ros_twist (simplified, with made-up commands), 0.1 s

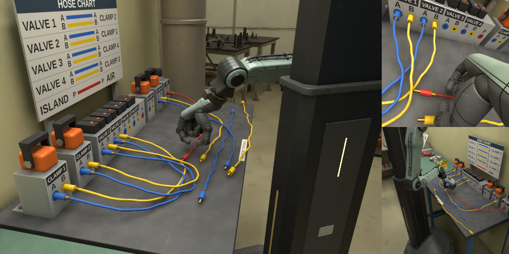R 110 297 35, -21 7 -98, 84 53 -14, 12, tips 22 35 129, 23 78 131, 8 52 89, -13 48 79. Base. Camera -712 543 462, 89 -25 -39, -28 -96 0

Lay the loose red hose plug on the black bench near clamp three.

twist: {linear: {x: -0.035, y: 0.062, z: -0.041}, angular: {x: -0.01, y: -0.03, z: 0.09}}
gripper: {position: 0.012}
thumb: {thumb_x: 0.000, thumb_y: 0.000, thumb_z: 0.000}
index: {index_x: 0.000, index_y: 0.000, index_z: 0.000}
middle: {middle_x: 0.000, middle_y: 0.000, middle_z: 0.000}
ring: {ring_x: 0.000, ring_y: 0.000, ring_z: 0.000}
cmd_vel: {linear: {x: 0.000, y: 0.000}, angular: {z: 0.00}}
